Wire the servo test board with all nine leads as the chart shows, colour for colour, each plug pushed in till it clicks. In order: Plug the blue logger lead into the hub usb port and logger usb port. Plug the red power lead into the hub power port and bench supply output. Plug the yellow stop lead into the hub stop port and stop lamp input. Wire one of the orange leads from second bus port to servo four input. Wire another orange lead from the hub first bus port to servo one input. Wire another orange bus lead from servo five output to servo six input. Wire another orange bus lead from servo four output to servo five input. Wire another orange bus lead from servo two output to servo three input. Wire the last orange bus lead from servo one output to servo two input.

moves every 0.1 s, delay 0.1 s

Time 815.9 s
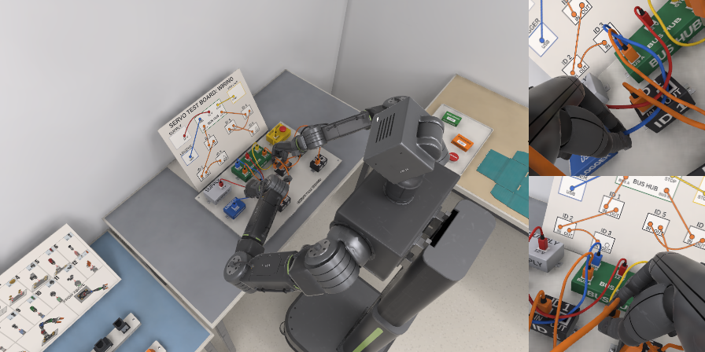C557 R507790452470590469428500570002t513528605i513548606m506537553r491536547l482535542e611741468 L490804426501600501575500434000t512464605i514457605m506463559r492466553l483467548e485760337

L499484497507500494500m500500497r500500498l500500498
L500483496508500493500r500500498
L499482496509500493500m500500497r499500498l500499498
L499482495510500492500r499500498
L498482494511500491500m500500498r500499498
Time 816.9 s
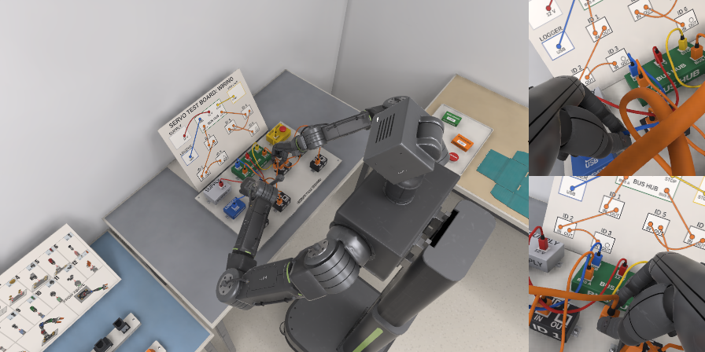C557 R507790452470590469428500570002t514528605i513548606m506537553r491536547l482535542e611741468 L490791424521595524576500434000t512464605i516458605m506462553r492465548l482465543e480758324

L500495498
Lt501487495
Lr499499500
hold
hold
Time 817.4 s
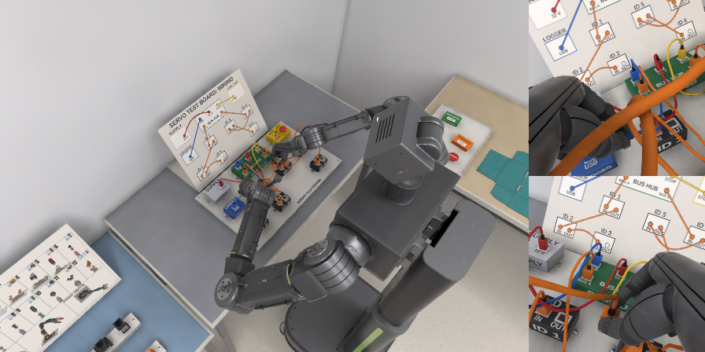C557 R507790452470590469428500570002t513528605i513548606m506537553r491536547l482535542e611741468 L489789423524593528576500435000t512463604i520460605m506462553r491464547l482465543e480757321

R499502497
R497506495501500501500
R494512492
R492517490501500502500
R491520489501500502500
R492521490501500502500
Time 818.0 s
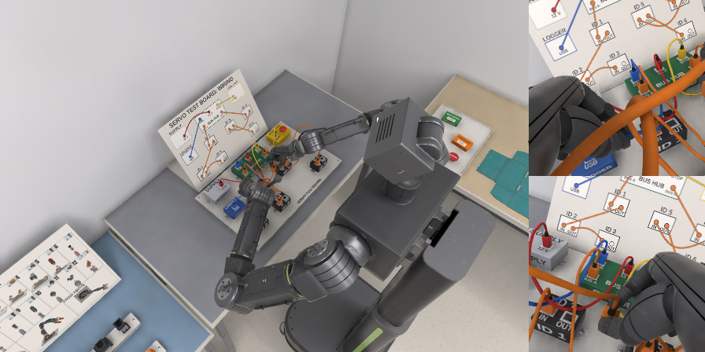C557 R505794450469590469428499569002t513528605i513548606m506537553r491536547l482535542e609743467 L489789423524593528576500435000t512463604i520460605m506462553r491464547l482465543e480757321

R492518491
R493515492
R492510492i503485494
R491506491
R490503491
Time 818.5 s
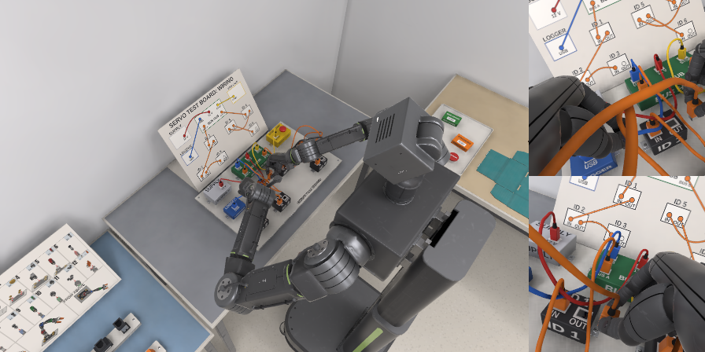C557 R501801447467590470428497569002t513528605i514548606m506537553r491536547l482535542e605749463 L489789423524593528576500435000t512463604i520460605m506462553r491464547l482465543e480757321

R490501492
R491500493
R491499494
R491499495
R492499495
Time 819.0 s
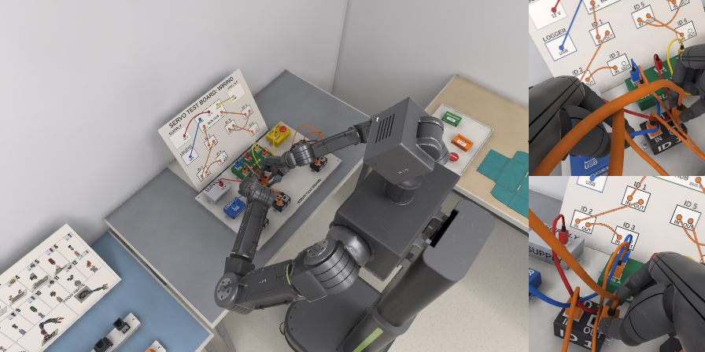C557 R497802444467590470428497569002t512528605i515548606m506537553r491536547l482535542e601751462 L489789423524593528576500434000t512463604i520460605m506462553r491464547l482465543e480757321

R494499496
R495499497
hold
R499499499
hold
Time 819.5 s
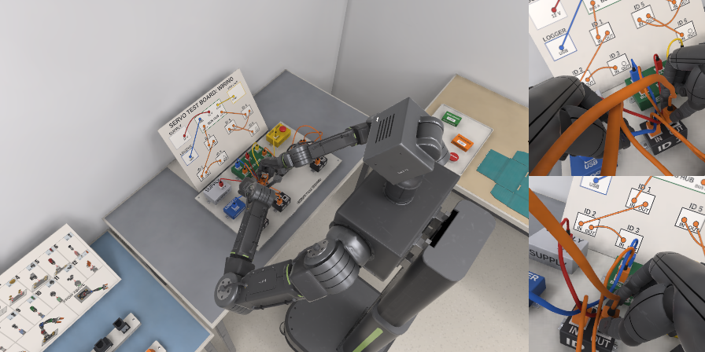C557 R495802443467590470428497569002t512528605i515548606m506537553r491536547l482535542e599752461 L489789423524593528576500434000t512463604i520460605m506462553r491464547l482465543e480757321

hold
R501500499
R501502499
R501503500500499500500e498497502
R501503500500498500500
R501502500500497500500
hold
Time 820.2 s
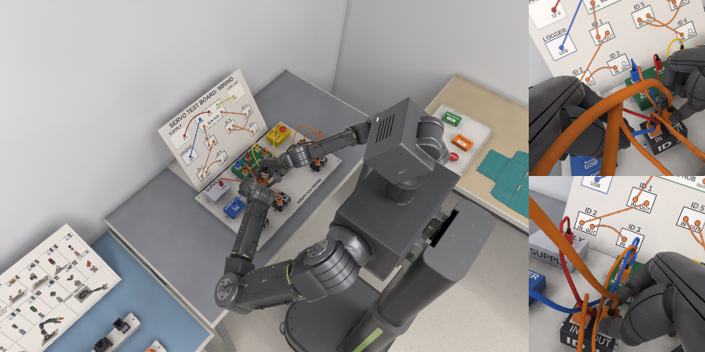C557 R495802443468590470428497569002t512528605i515548606m506537553r491536547l482535542e598751461 L489789423524593528576500435000t512463604i520460605m506462553r491464547l482465543e480757321

R501500499500499500500
R501500499500502500500
R501501499501504500500
R501500499500505500500
R500500499500504500500
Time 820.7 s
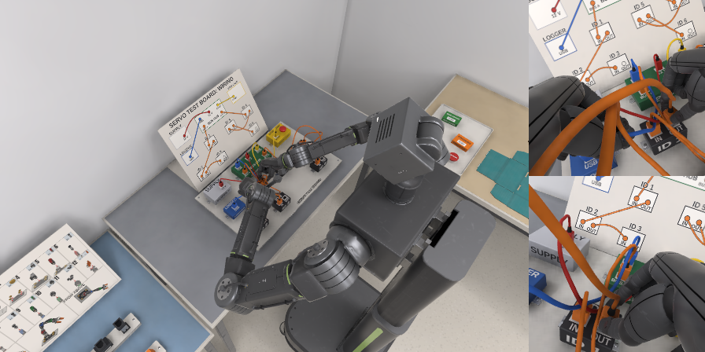C557 R495803443468590470427497569002t512528605i515548606m506537553r491536547l482535542e598751461 L489789423524593528576500434000t512463604i520460605m506462553r491464547l482465543e480757321

hold
R500501499500499500500
R501501500500497500500
R501501500500495500500
R500501500500495500500
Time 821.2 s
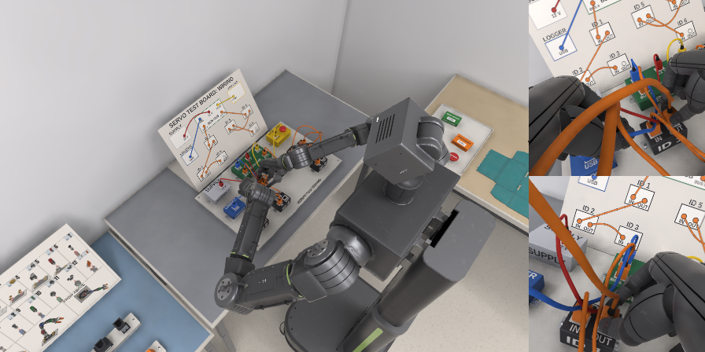C557 R495803443467590470429497570002t512528605i515548606m506537553r491536547l482535542e598752461 L489789423524593528576500434000t512463604i520460605m506462553r491464547l482465543e480757321

hold
R500501499500499500500
R501502499501502500500
R501503499501503500500
R501504499
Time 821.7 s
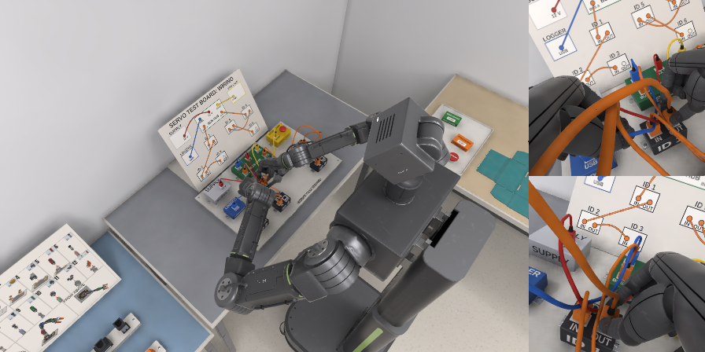C557 R495803443468590469426497568002t513528605i515548606m506537553r491536547l482535542e598751461 L489789423524593528576500434000t512463604i520460605m506462553r491464547l482465543e480757321

hold
hold
hold
R501503499500501500500
R501502499500502500500
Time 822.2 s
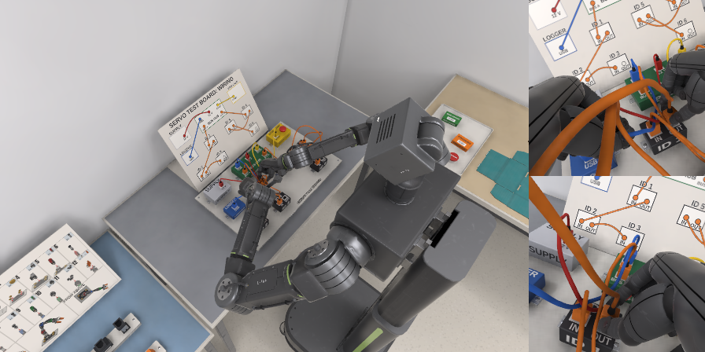C557 R495803443467590470428497569002t513528605i515548606m506537553r491536547l482535542e598752461 L489789423524593528576500434000t512463604i520460605m506462553r491464547l482465543e480757322

R501501499500504500500
R501500500500505500500
R501499499500506500500
R501499499500506500500
hold
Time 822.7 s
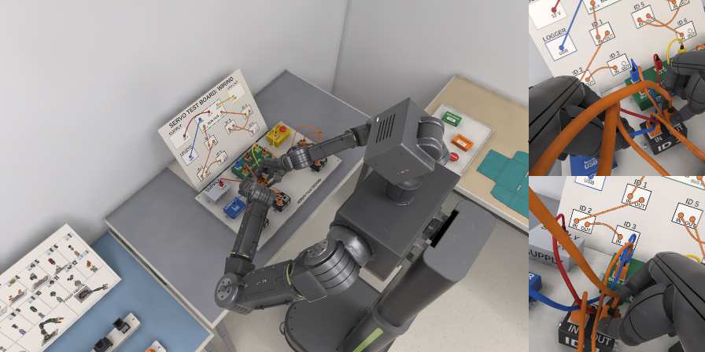C557 R495803443466590472431497573002t513528605i515548606m506537553r491536547l482535542e598753460 L489789423524593528576500434000t512463604i520460605m506462553r491464547l482465543e480757322

R500500500
R500500500500498500500
R500500500500495500500
R500501500500493500500
R500501500500493500500
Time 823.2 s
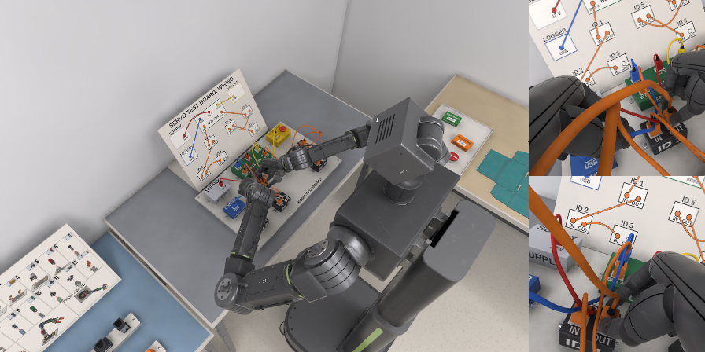C557 R495803443466590472432497574002t512528605i515548606m506537553r491536547l482535542e598754459 L489789423524593528576500434000t512463604i520460605m506462553r491464547l482465543e480757321

R500501500500496500500
R501501499500499500500
R501501499500503500500
R501501499500506500500
R501501499500507500500
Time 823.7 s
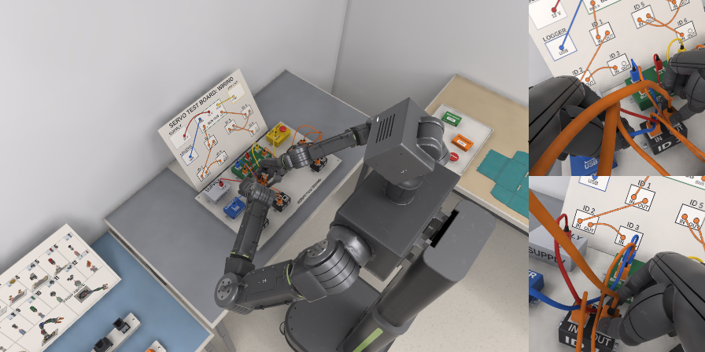C557 R495803443467590470429497570002t513528605i515548606m506537553r491536547l482535542e598753460 L489789423524593528576500435000t512463604i520460605m506462553r491464547l482465543e480757321

R501501499500506500500
hold
R501502499500501500500
R501502499501498500500
R501503499501497500500
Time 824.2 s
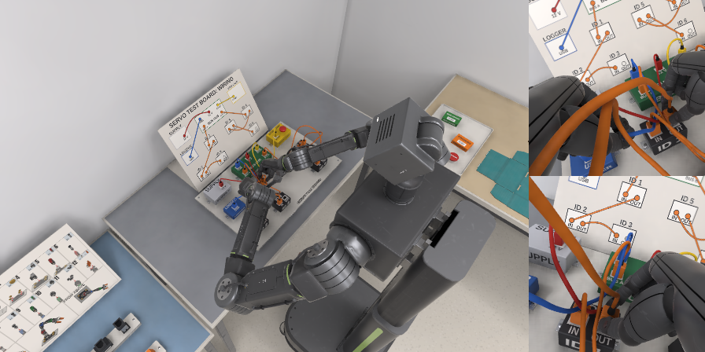C557 R495803443465590473434497575002t513528605i515548606m506537553r491536547l482535542e598754459 L489789423524593528576500434000t512463604i520460605m506462553r491464547l482465543e480757321

R501504500500497500500
R500504500500498500500
hold
hold
hold
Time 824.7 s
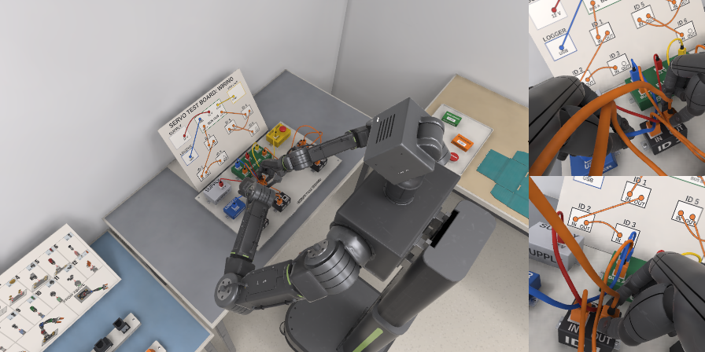C557 R495804443466590472431497573002t513528605i515548606m506537553r491536547l482535542e598754459 L489789423524593528576500435000t512463604i520460605m506462553r491464547l482465543e480757321

R501501499t501519493i502482492l500500501
Rt503529487i504472485r500500501
Rt504534482i507467480
Rt504534481i507467479
R501502499r500500499
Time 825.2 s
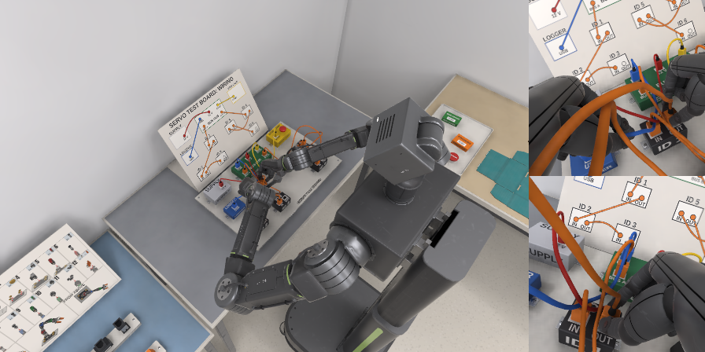C557 R495804443466590472431497573001t513529604i513548606m506537553r491536548l481535543e598754459 L489789423524593528576500434000t512463604i520460605m506462553r491464547l482465543e480757321

R501504499t504534482
R501506500
R502508500
R502509500e498500500
R502510500
